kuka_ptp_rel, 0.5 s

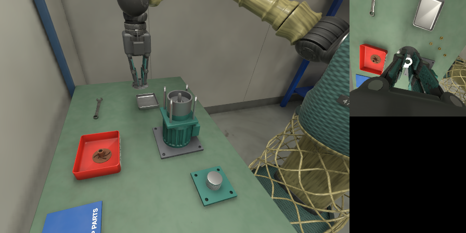R joints 133 55 44 101 -69 -77 -47, 731 -399 972, 1 0 -100, -99 15 -1, 15. Torso joints 549. Camera 869 151 1234, -37 -70 -61, -90 43 5

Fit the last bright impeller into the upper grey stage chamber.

PTP_REL {A1 5.19, A2 -2.51, A3 2.12, A4 7.92, A5 3.74, A6 -1.66, A7 9.08}
GRIP(0.2)
